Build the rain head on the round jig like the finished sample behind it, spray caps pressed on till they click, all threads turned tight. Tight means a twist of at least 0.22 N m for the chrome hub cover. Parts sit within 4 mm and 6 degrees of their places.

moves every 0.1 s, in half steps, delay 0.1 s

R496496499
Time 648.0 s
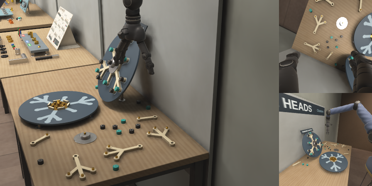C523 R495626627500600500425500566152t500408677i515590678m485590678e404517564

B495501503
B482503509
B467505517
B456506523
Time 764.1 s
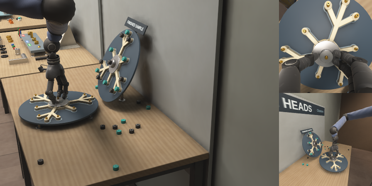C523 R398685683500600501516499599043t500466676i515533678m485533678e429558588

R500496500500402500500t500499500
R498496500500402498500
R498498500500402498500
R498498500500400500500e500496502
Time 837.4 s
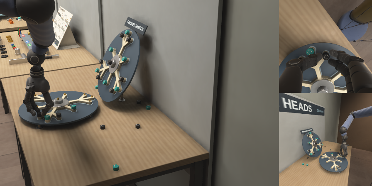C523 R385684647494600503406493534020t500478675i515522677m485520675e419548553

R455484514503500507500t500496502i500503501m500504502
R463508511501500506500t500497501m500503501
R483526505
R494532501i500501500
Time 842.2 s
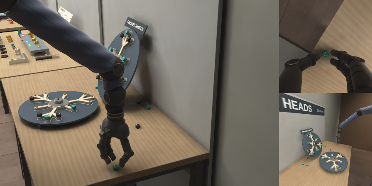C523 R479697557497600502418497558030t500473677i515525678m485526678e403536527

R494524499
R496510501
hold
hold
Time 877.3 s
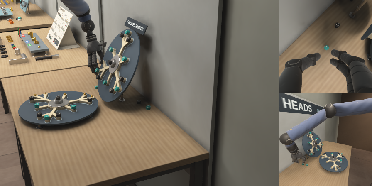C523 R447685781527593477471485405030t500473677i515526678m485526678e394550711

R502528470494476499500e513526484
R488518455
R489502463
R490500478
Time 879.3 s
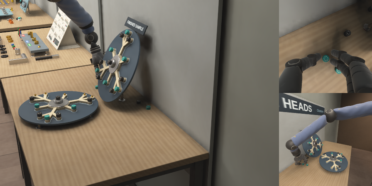C523 R449698772530593478481483403028t500475676i515526678m485526678e399558703

Rt500496501
Rt500501501i500496500m500496500
R500504492t500502501i500495500m500495500
R500502492m500495500
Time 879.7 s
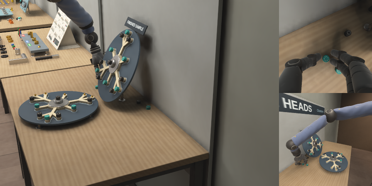C523 R449698772530593479481484403024t500477676i515523678m485523678e400558703

Rt500503501i500495500m500495500
Rt500503501i500495500m500495500
Rt500503501
Rt500503499i500497499m500496499
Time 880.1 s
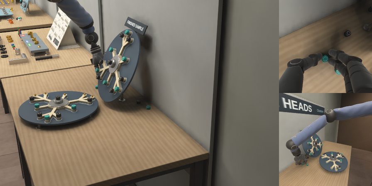C523 R449698772530593478481483403016t500479676i515518678m485519678e400558703

Rt500514494i500490496m500488495
R497502495t500523489i500483493m500481492
R499494506t500520491i500487494m500482492
R503488517t500518492i500491496m500479491
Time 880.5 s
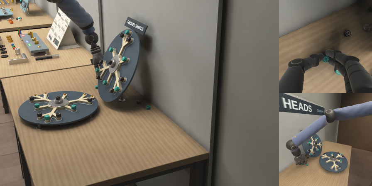C523 R450699772530593477481483403004t500486674i515504672m485521678e399558703

R510488534t500513495i500498500m500476491
R512494545t500507498i500503502m500480493
R509500538t500501501i500507504m500486496
R502504519t500499501i500509504m500489497
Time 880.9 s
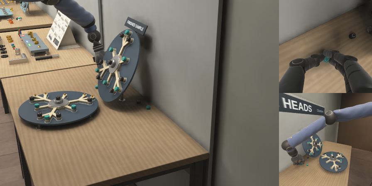C523 R452698780530593477481482403005t500485675i515505673m485521679e390564712

R499502504t500498500i500509503m500491497
Rt500499500i500506502m500492497
hold
Rt500504499i500500501m500491497
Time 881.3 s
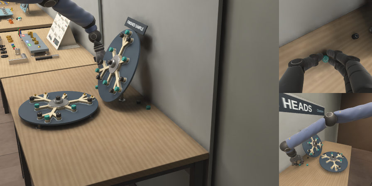C523 R453699780530593477481482403012t500482676i515513677m485519678e388565713

Ri500499500m500492498
Rt500501499m500498499
R496496497t500499500i500501500m500501500
Rt500497500i500503500m500502500
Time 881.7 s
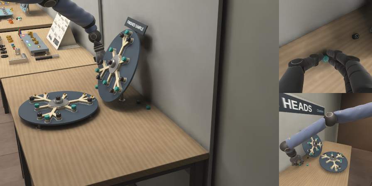C523 R453699781530593477481482403012t500482675i515513677m485520679e388565713

Rt500496501i500504500m500503500
Rt500495501i500505500m500504500
R496494497t500492501i500509501m500505500
R496492497t500490501i500508501m500503500
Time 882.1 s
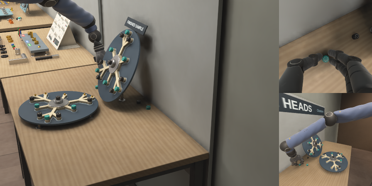C523 R453698781530593477481482403021t500478676i515519677m485524679e389564712

R496488497t500491501i500506501
R496470497502500500500t500494501
R496450497503506505500t500500501i500502500
R497438493515526515500t500503500
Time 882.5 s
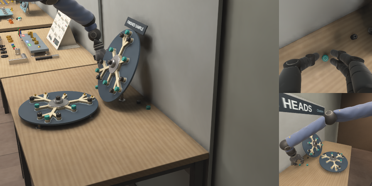C523 R452692781527594479478484404033t500470677i515525678m485526679e392559710

R495442493527546528500i500501500
R500460488530554532500
R498486489528550532500
R495510493520536522500
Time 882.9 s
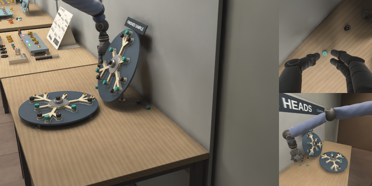C523 R452685780505600492451495413031t500472677i515525678m485526679e405555696

R497520495512520512500
R494516499507508505500
R496504497504504503500
hold
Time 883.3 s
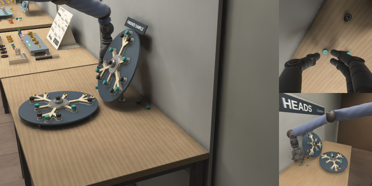C523 R452689780498600498443497418031t500472677i515525678m485526679e408558691

hold
hold
hold
R496514501
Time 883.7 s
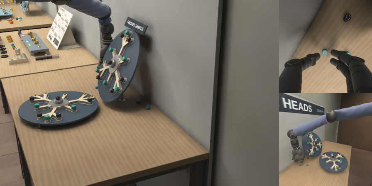C523 R452689779498600498443497418031t500472677i515525678m485526679e408558691

R496530501
R494540499
R498534498500500498500
R496530497
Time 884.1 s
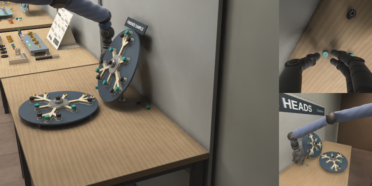C523 R452697780498600498443497418030t500472677i515525678m485526679e404564694

R496524497
hold
hold
hold
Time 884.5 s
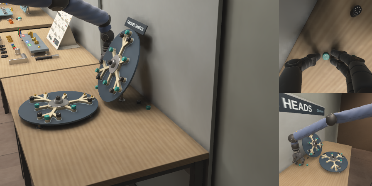C523 R452699780499600498443498418029t500474676i515525678m485526679e403566695

Rt500503500i500497500m500494499
R495504495t500504500i500496500
R495504495i500496500m500494499
Rt500504500i500496500m500495500
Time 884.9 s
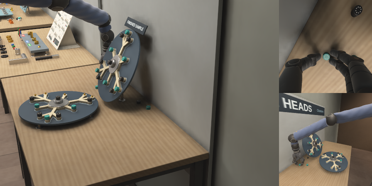C523 R452699781499600499443498418023t500475676i515522678m485521678e404566695

Ri500496500m500496500
Rt500504500i500496500m500496500
Rt500499500i500496500m500495500
Ri500496500
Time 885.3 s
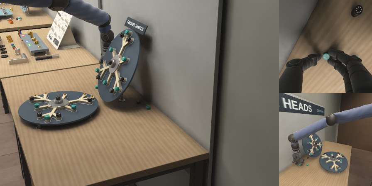C523 R452699781499600499443498418017t500477676i515517678m485516678e404566695

Ri500496500m500495500
Ri500496500m500495500
Rt500498501i500496500m500495500
Ri500495500m500495500
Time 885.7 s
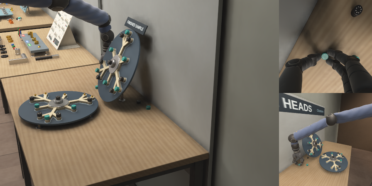C523 R452700780499600499443498418014t500476676i515513678m485511678e404566695

Rt500503500i500497499m500497499
Rt500515495i500490495m500490495
Rt500526489i500483491m500482490
Rt500528487i500481490m500481490
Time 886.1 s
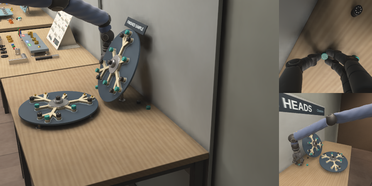C523 R452700781499600499443498418009t500478675i515511677m485507677e403566695

Rt500527488i500480491
hold
Ri500480490
Ri500479490
R495500495
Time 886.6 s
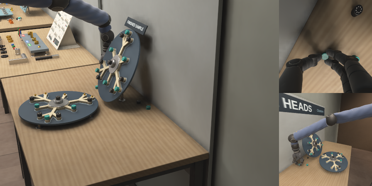C523 R452700780499600498443498418008t500479675i515511677m485507677e403566695

hold
R495496495
R495478495
R493454497498502500500
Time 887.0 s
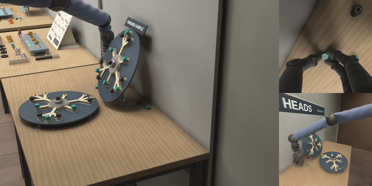C523 R452699780498600498443497418008t500479675i515511677m485507677e404565694

R472430509500510500500
R443422522500520502500
R416432524500532502500
R395452516500542502500
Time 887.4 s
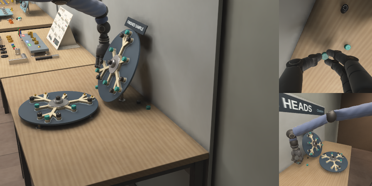C523 R439683785498600499429498430008t500479675i515511677m485507677e409557690

R394470480500548502500e530498459
R400478446500550502500
R415486414499548504500
R428494397499542504500
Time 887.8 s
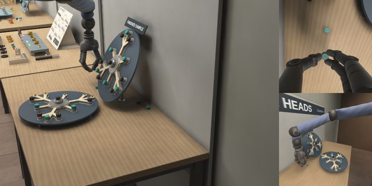C523 R422680775498600500411498455008t500479675i515511677m485507677e418556673

R436500390499540504500
R437500392499540504500
R438496390499540504500e530514400
R443494385497540504500e528504399
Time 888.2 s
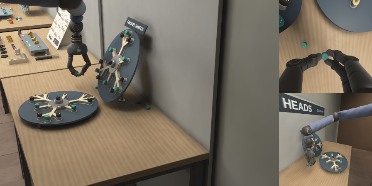C523 R407679750497600501401497486008t500479675i515511677m485507677e426559651

R455486383497542506500
R466482379497542506500
R480474380499540504500
R487472379499540504500
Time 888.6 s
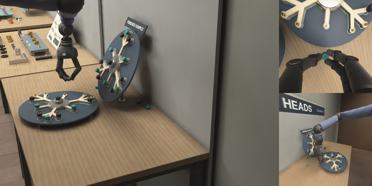C523 R401676728496600502401495512008t500479675i515511677m485507677e431558626

R493476397497536504500
R498488416497528504500e503486419
R500504449497516504500e501492453
R499514473498510502500e499504473
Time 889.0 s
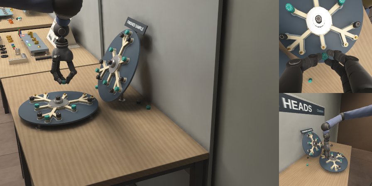C523 R401674710494600503406493533008t500479675i515511677m485507677e432556609

R498514489
hold
hold
hold
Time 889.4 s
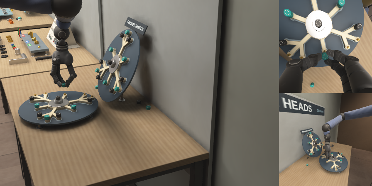C523 R401676709494600502406494534008t500479675i515511677m485507677e432557608

hold
Ri500478489m500483492
hold
hold
R498514502
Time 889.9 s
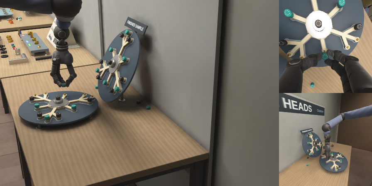C523 R401676709494600502406494534008t500479675i515511677m485508677e432557608

R495530503
R495536503
R495534503
R498530500
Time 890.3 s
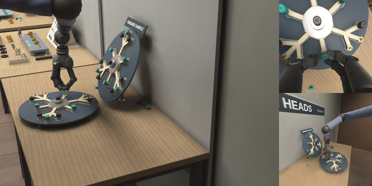C523 R401683710494600502406493534008t500479675i515511677m485508677e431561610

R498524500
R496520499
R496516499
R496508499
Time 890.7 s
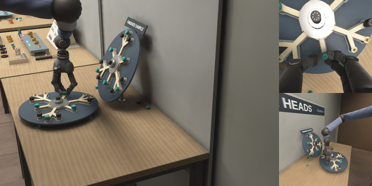C523 R401688710494600502406494534008t500479675i515511677m485508677e431563611

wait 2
R498502500t500513495i500489495m500491496
R498500500t500499500i500499500m500499500
R496500499t500498500i500501500m500501500
Rt500497500i500502500m500502500
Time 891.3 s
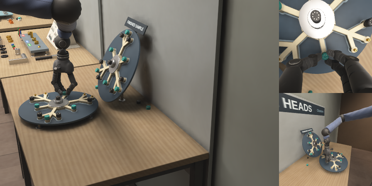C523 R401687710494600502406494534011t500477675i515513677m485509677e431563611

R498498498t500497500i500503500m500504500
Rt500494500i500511500m500512500
R498494500t500492501i500513500m500518500
R496488499t500496502i500510501m500513501
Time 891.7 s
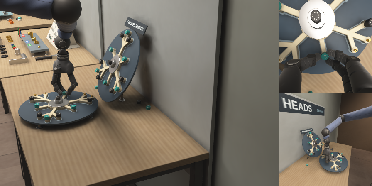C523 R401688710494600502406494534022t500472675i515519677m485516677e431563610

R496470499t500500501i500504500
R494458501t500504501
R476466508501500504500e503488496
R459488510502500509500e501496506
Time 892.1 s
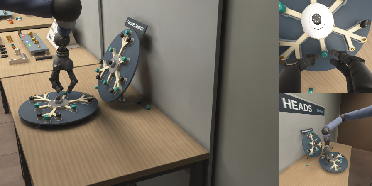C523 R400682710494600503406493534031t500471677i515525678m485526678e431561610

R468510508i500500501e499508506
R487524504
R496530499
R496534499
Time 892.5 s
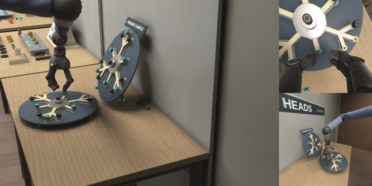C523 R396683712491600504406491534028t500475675i515526678m485526678e431562611

R494534499
Rt500496503
Rt500494504
Rt500493505
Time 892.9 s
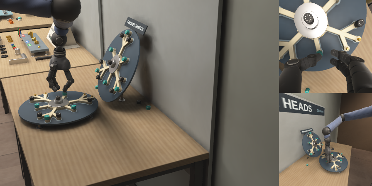C523 R397684711494600503406493534025t500477673i515525678m485526678e431562612

R490526500t500492506
R484506501t500491506
R481484504t500490506
R487466504503496507500
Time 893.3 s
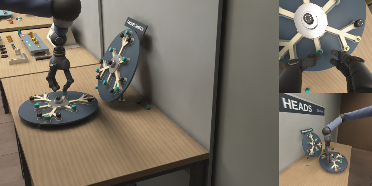C523 R395683712493600503406492534030t500472677i515525678m485526678e431562613

R497454507501490504500t500497501
R513466529494468501500t500503498e503476545
R526490556488444498500t500505497
R538508579485428495500
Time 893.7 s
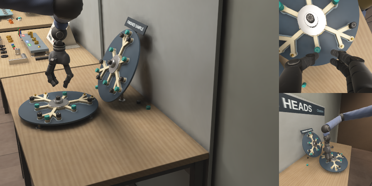C523 R398677718492600498401492513032t500471678i515525678m485526678e431558622

R543518586483420493500
R543518586483418493500
R539518581483418491500e465478650
R540516579485420491500e459460649
